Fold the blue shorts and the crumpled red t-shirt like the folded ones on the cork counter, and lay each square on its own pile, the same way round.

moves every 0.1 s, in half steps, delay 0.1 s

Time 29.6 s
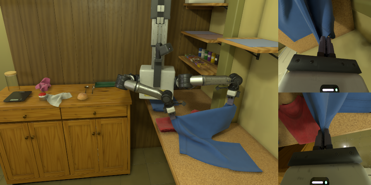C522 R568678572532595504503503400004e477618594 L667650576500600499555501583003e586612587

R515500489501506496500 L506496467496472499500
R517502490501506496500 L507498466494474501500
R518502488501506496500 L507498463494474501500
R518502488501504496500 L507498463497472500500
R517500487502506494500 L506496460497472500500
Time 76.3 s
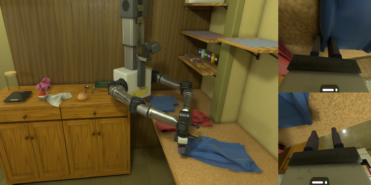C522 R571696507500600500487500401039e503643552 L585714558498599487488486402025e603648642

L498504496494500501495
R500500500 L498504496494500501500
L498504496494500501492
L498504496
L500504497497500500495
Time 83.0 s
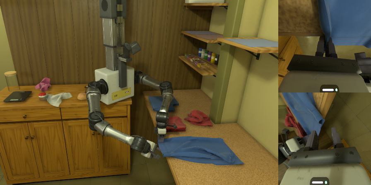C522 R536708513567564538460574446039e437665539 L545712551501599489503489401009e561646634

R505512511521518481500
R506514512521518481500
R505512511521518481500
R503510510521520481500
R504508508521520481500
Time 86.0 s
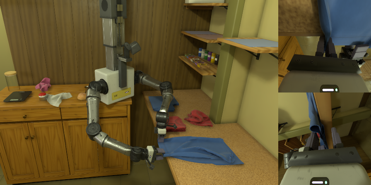C522 R547716521596517523483598496039e431691547 L545712551501599489503489401009e561646634

R513498502500500500488
R512498501
R507500500
hold
R500500500
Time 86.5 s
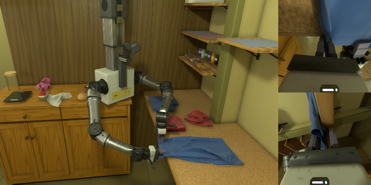C522 R550716522596517523483598496027e434691548 L546712551501599489503489401009e561646634

R500500500500500500491
hold
R500498500500500500491
hold
R500500500500500500497
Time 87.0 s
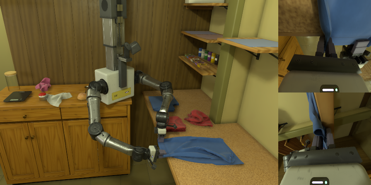C522 R550715522596517523483599496010e434691548 L546712551501599489503489401009e561646634

hold
R497504500502500501503
R497504500502500501495
hold
R497504500499500502500
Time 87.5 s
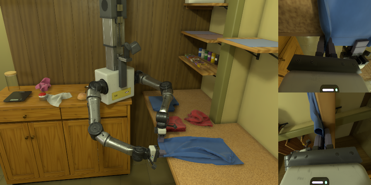C522 R550715522596517523484599496007e434691548 L546712551501599489503489401009e561646634

hold
hold
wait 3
L499500502500500500510
hold
L499500504500500500513
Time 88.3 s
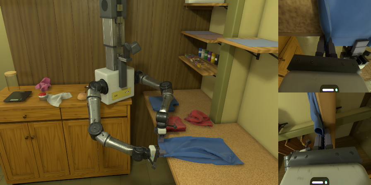C522 R550715522596517523484599496005e434691548 L546712551501599489503489401009e561646634

L499500509
L498500513500500500518
L497498515
L496498512500500500512
L497498510
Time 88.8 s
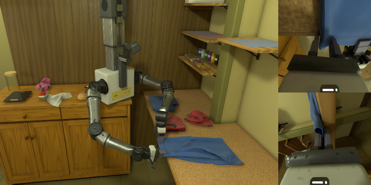C522 R550715522596517523484599496005e434691548 L545712554501599489503489401036e563645635

L497496510501502498500
L495490506502508494500
L490482503503514490500
L483472503502518487500
L480468503503518485500
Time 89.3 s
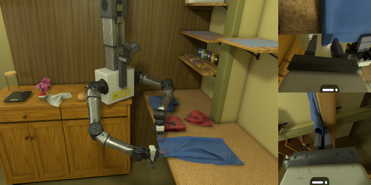C522 R550715522596517523484599496005e434691548 L544709555505599490495490401043e564642636

L480472500503518485500
L481480499503518485500
L484488501510522483500
L490498503517524480500
L490502503520526480500e460490474
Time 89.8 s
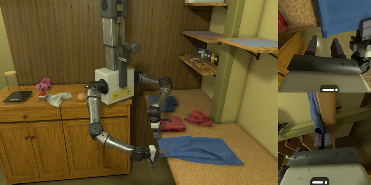C522 R550715522596517523484599496005e434691548 L539703556519598494475499403043e559636633

L492502501521526478500
L492502501521526478500
L493506503521526478500
L493506503521526478500
L492506501518526478500
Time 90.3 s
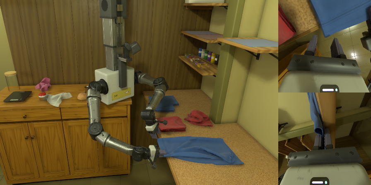C522 R550715522596517523484599496005e434691548 L538704556539592505455524414043e549635626

L492506501518526478500e470512483
L493506503521526478500
L493508503521526478500e475522487
L493508500519526477500e477526488
L496508499521526478500e474520489
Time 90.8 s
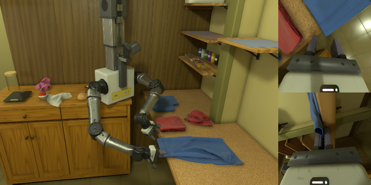C522 R550715522596517523484599496005e434691548 L536706556558581510443549434043e540638622

L494508498521526478500e477524491
L496508499518526478500e483526490
L494510501518526478500
L496508499521526478500
L494510498521526478500e483522493
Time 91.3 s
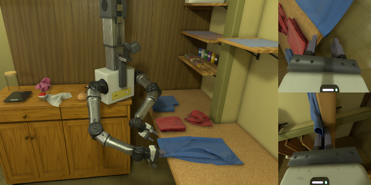C522 R550715522596517523483599496005e434690548 L535708556576565507442571460043e535644619

Re498500499 L497508498519526477500e492528497
L498508499519526477500e497530500
L498508499521526478500e494524498
L497510498520526480497e496520499
L500508497520526480500e500520500
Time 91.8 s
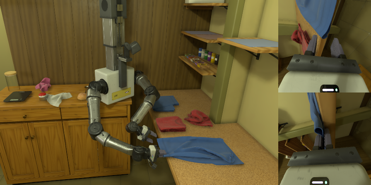C522 R550715522596517523484599496005e434690548 L534710555588547497453587489043e532650619

L501508498518524478500e502522501
L504510501512514487500e505518503
L508512499
L516514499
L520514500e514514508
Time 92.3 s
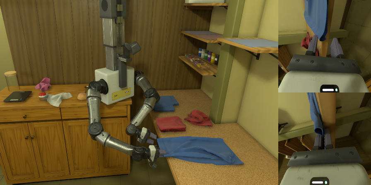C522 R550715522596517523484599496005e434690548 L536713555592537490463593505040e532655619

L519514501e519520511
L516510502e517516510
L507506500
hold
hold
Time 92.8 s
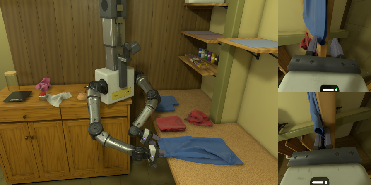C522 R550715522596517523484599496005e434690548 L540715555592537490463593504040e535659621

hold
L504500498
R497504500 L510500497500500500497
L513498495
R497502500 L515498493500500500495
L515498493
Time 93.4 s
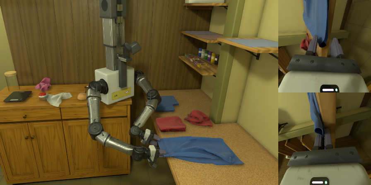C522 R550714522596517523483599496005e434690548 L542715554592537490463593505040e536659621

L512498494
L509498494
R497502500 L507498497
L503498500500500500485
L500496500500500500476
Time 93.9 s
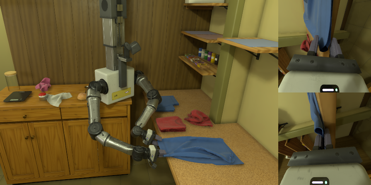C522 R550714522596517523483598496005e434690547 L545714553592537490463593505030e536659621

hold
hold
L499500502500500500495
L500498500500500500495
hold
